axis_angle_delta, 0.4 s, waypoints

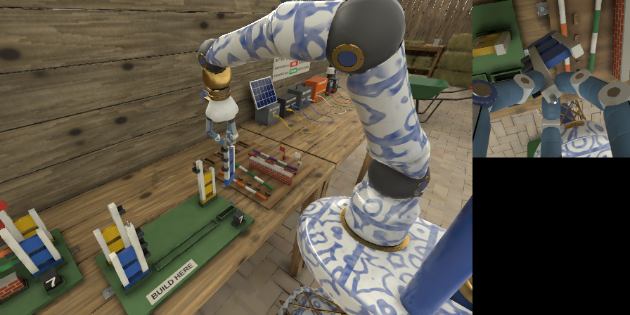R 492 112 1085, 7 -20 -98, -61 -78 11, 12, tips 0 -15 146, 11 6 146, -12 7 147. Base. Camera 37 543 1407, 59 -61 -53, -72 -69 0

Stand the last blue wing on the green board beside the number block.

position: -4.3 6.3 -0.2; rotation: -0.14 -0.04 -0.99 17.2; gripper: 0.0; thumb: 0.0 0.6 -0.3; index: -0.3 -0.2 -0.1; middle: 0.7 -0.7 -0.4
base: 0.0 0.0 0.0
